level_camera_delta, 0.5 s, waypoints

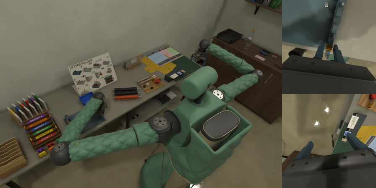R 617 943 1335, 0 100 0, -92 0 38, 110. L -229 1195 874, 0 100 0, 77 0 64, 29. Base. Camera 2052, 7 72 69, 100 -9 0

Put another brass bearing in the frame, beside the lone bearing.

R500500500500500500500 L507459506500502500500 B500500500
